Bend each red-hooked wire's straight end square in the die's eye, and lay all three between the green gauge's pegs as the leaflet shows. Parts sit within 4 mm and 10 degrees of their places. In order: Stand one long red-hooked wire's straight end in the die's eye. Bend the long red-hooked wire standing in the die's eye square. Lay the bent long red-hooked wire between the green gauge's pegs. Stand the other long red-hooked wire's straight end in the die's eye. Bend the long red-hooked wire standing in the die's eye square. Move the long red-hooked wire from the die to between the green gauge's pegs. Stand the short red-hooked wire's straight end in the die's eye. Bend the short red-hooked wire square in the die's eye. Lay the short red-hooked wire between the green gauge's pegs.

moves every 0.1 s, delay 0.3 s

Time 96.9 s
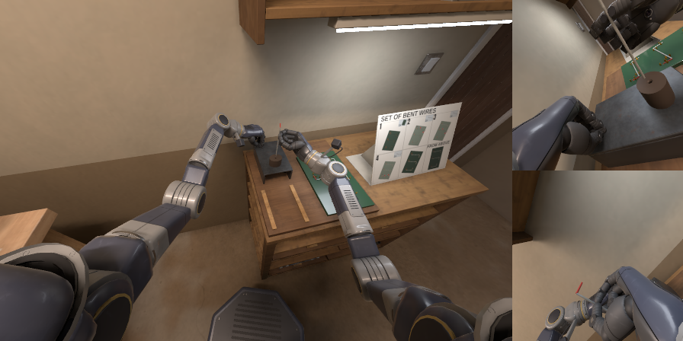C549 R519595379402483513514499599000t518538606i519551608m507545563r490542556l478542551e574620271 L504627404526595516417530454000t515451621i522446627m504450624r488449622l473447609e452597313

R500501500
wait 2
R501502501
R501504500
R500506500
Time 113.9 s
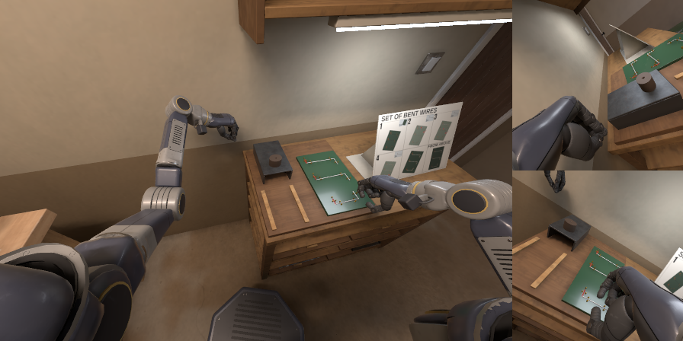C549 R583612320484599501479495598006t518531606i518562608m506543573r490540566l478539559e618589223 L476610396524596513416527454000t513456621i522452625m503450625r488449622l473447609e438598310

L498499498t499502501
hold
hold
Lt499500501m500501500
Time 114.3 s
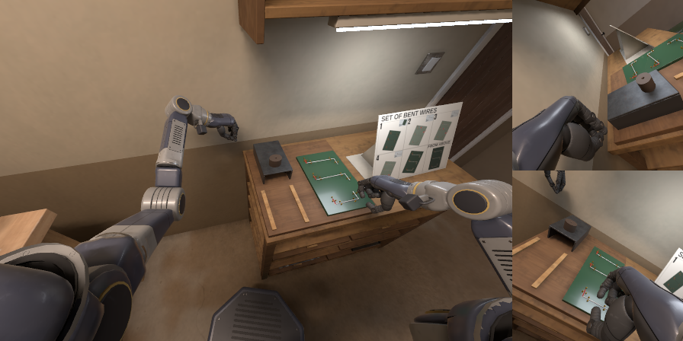C549 R583611319484599501479495598007t518531606i518562608m506544574r490540566l479539560e618589223 L476610395524596513416527454000t513456621i523449626m503450625r488449622l473447609e438599310

Lt499500500
hold
Li499501500m501501499
hold
Li499502499
Lt499499500
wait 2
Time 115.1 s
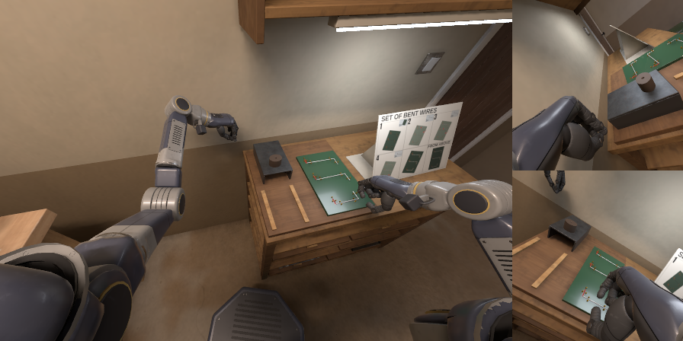C549 R583611319484599501479495598007t518531606i518562608m506544574r490540566l479539560e618589223 L475610395524596513416527454000t513457621i523450626m504450626r488449622l473447609e438599310

hold
hold
hold
hold
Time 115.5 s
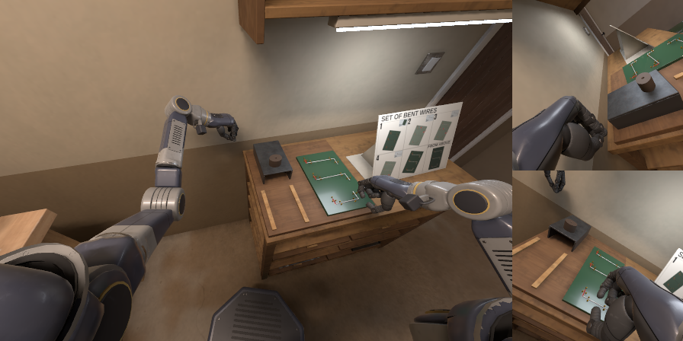C549 R583611319484599501479495598007t518531606i518562608m506544574r490540566l479539560e618589223 L475610395524596513416527454000t512458622i522452625m504450625r488449622l473447609e438599310

Lt500499500
hold
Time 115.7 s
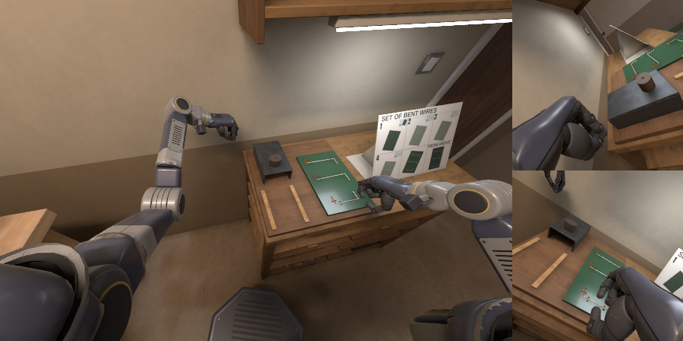C549 R583611319484599501479495598007t518531606i518562608m506544574r490540566l479539560e618589223 L475610395524596513416527454000t512458622i522452625m504450626r488449622l473447609e438599310

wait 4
Li500498501
hold
hold
Lt499500500
Li500501500
hold
hold
Lt499500500
done
